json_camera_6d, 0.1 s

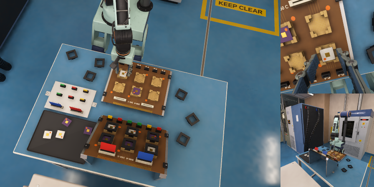R -87 -114 1137, -7 41 91, -97 -24 3, 49. Base. Camera 1918, 7 -40 -91
{"arm": {"position": [-0.087, -0.114, 1.137], "rotation": [-0.227, 0.884, -0.410, -0.971, -0.235, 0.030], "gripper": 0.049}, "base": [0.000, 0.000, 0.000]}

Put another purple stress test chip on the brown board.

{"arm": {"position": [-0.097, -0.115, 1.108], "rotation": [-0.239, 0.881, -0.409, -0.968, -0.247, 0.035], "gripper": 0.049}, "base": [0.000, 0.000, 0.000]}
